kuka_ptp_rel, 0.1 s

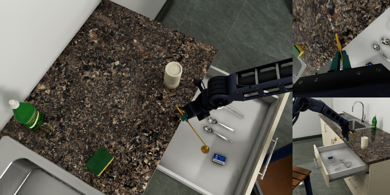R joints -57 40 13 86 1 32 -126, 479 747 208, 2 40 -92, 19 -90 -39, 9. Camera 197 982 1234, 36 -10 -93, -28 -96 0

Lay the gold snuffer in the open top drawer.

PTP_REL {A1 -0.05, A2 0.01, A3 0.81, A4 2.08, A5 -0.07, A6 -1.89, A7 -0.02}
GRIP(0.1)
